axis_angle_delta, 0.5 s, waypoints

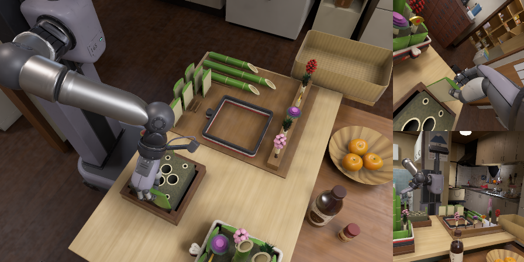R 499 -401 172, 0 0 -100, -14 -99 0, 6, tips 13 29 104, 20 49 105, 5 48 105, -9 35 47. Base. Camera 720 -624 851, -22 52 -83, 94 33 -4

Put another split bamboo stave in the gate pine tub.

position: -0.4 0.3 -0.9; rotation: -0.22 0.23 0.95 1.5; gripper: 0.0; thumb: 0.1 1.2 -0.4; index: -0.1 -0.7 -0.3; middle: 0.0 -0.7 -0.3; ring: 0.0 0.0 0.0
